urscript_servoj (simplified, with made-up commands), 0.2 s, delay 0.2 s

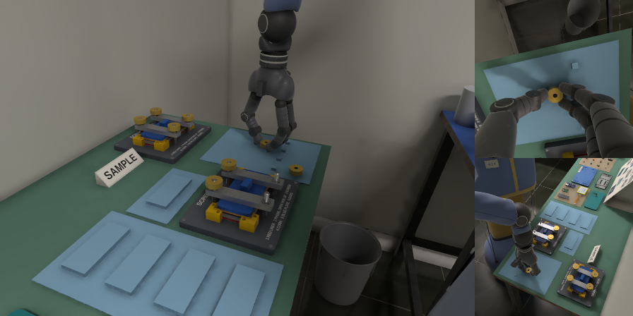R joints 117 23 -125 116 -58 12 -25, 664 -61 825, 0 1 -100, -91 -41 0, 17, tips 0 -21 177, 15 18 178, -15 19 178. Torso joints 563. Camera 114 341 1157, 75 -44 -50, -49 -87 4
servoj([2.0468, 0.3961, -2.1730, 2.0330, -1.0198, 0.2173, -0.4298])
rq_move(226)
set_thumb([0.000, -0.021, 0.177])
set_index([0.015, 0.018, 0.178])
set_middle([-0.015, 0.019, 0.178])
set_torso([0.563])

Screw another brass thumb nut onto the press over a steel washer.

servoj([2.0681, 0.3908, -2.1651, 2.0572, -1.0185, 0.2314, -0.4737])
rq_move(252)
set_thumb([0.000, -0.008, 0.172])
set_index([0.015, 0.010, 0.175])
set_middle([-0.015, 0.010, 0.175])
